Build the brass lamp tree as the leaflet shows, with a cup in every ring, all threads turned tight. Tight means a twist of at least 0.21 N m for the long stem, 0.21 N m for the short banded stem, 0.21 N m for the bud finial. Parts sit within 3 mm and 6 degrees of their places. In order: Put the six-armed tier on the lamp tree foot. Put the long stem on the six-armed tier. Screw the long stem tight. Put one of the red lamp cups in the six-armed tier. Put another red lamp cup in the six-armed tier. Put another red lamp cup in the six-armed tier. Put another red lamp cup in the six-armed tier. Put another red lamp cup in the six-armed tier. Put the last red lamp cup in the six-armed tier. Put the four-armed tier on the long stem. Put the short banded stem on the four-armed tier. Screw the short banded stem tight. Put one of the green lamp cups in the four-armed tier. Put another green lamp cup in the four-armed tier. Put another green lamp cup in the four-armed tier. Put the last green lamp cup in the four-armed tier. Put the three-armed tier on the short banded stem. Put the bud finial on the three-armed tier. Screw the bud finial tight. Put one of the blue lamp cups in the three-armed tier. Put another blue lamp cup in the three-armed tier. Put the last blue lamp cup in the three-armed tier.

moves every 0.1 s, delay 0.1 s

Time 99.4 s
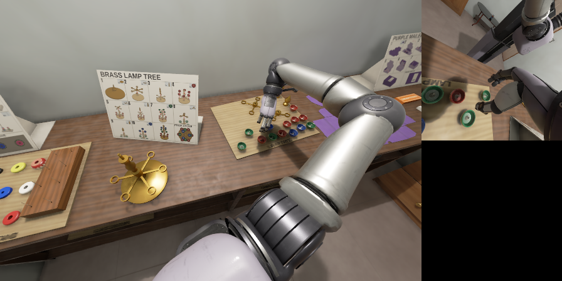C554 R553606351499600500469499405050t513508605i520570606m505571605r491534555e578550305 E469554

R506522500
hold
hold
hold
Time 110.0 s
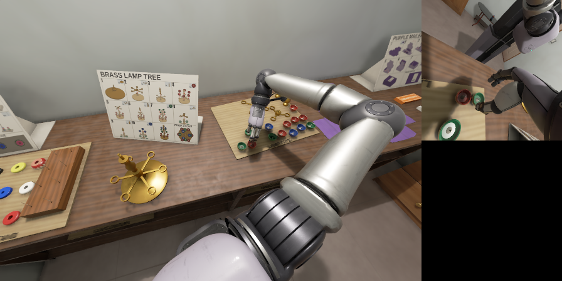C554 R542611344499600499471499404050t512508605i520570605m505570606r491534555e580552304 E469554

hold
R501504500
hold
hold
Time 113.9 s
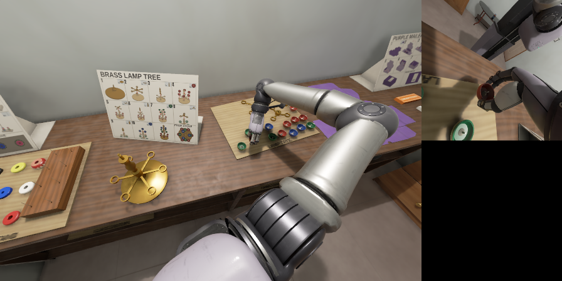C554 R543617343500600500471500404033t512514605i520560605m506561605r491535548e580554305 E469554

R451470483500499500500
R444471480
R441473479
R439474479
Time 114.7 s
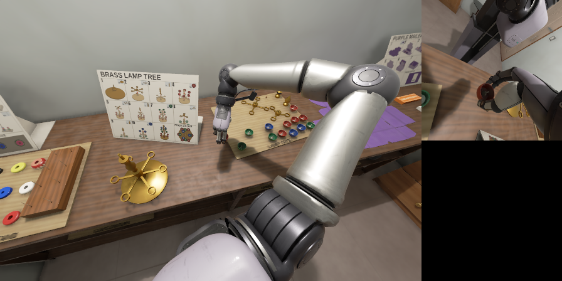C554 R506599331501600500472500404033t512514605i520560605m506561605r491535548e566537309 E469554

R438477478
R438476479
R438476479
R438476479500499501500
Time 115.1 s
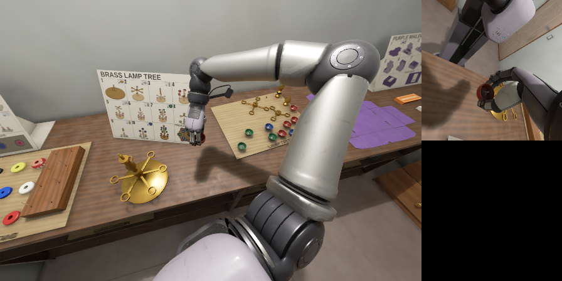C554 R486591324501600500473500404033t512514605i520560605m506561605r491535548e552529311 E469554

R438476478
R438476478
R439477478
R439477479
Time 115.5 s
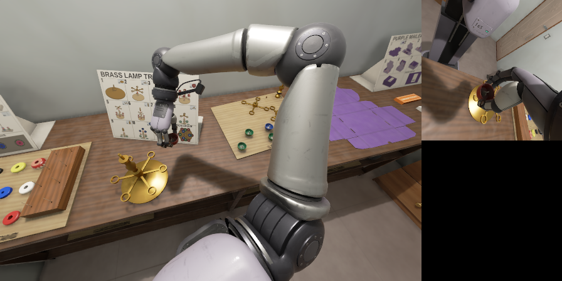C554 R465583317500600500474500404033t512514605i520560605m506561605r491535548e536524311 E469554

R439477479500499500500
R439476478
R438477478
R438478478
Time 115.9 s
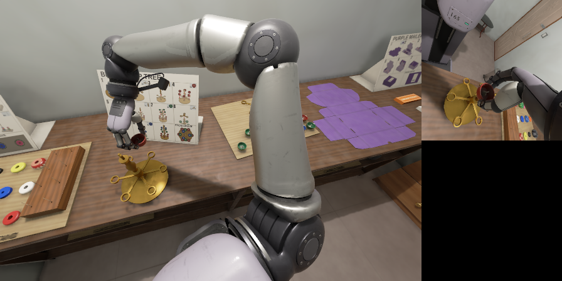C554 R444575310501600500475500403033t512514605i520560605m506561605r491535548e518522309 E469554

R438480478t502513498r500501499
R438485477500499501500
R439491478
R451504482
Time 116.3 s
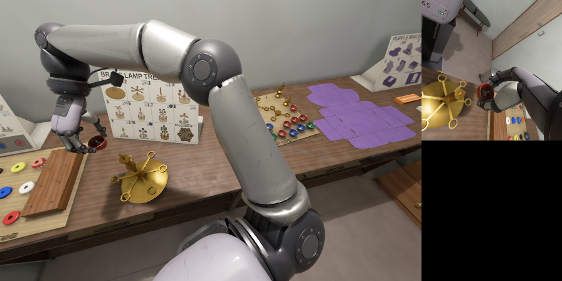C554 R423569303501600500475500403033t513514605i520560605m506561605r491536547e498526304 E469554

R466516487
R482529493
R493538497
R498550499
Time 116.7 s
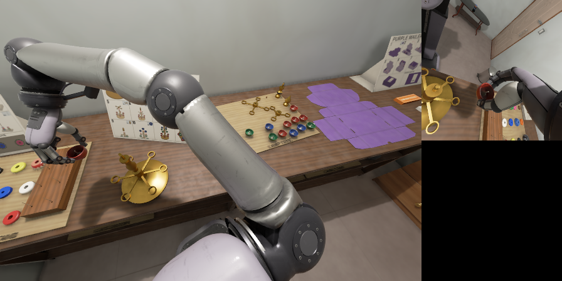C554 R412575299500600500476500403033t513514605i520560605m506560605r491536547e485534299 E469554

R500558500
R500564500
R501564499
R501558499
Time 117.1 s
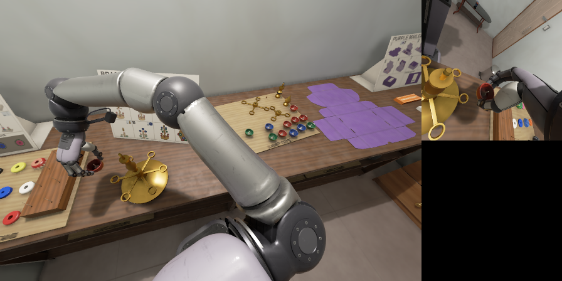C554 R412595299500600500475500403033t513514605i520560605m506560605r491536547e485539303 E469554

R501547499
R500529499
hold
R500503499t500513498m499494499
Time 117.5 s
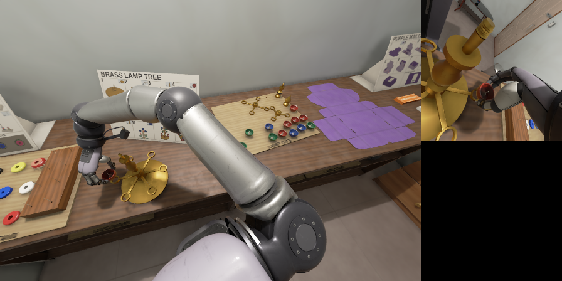C554 R412610299500600500475500403033t513514605i520560605m506560605r491536547e483545305 E469554

hold
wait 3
R501499499
hold
hold
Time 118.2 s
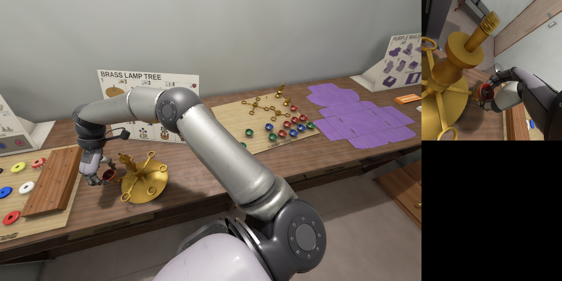C554 R412611299500600500475500403033t513515605i520560605m505561606r491536547e483546306 E469554

hold
R500504498
R500508497
R500511497
R500511498
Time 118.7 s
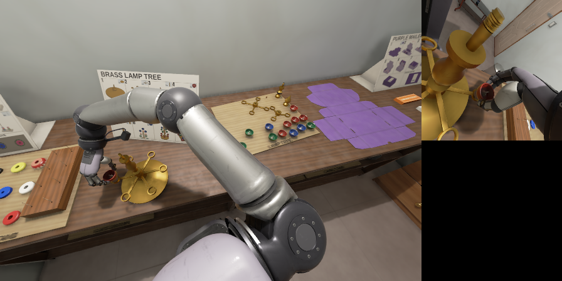C554 R412612298500600500475500403033t513515605i520560605m505561606r491536547e483546306 E469554

R500509499
R500506499
hold
hold
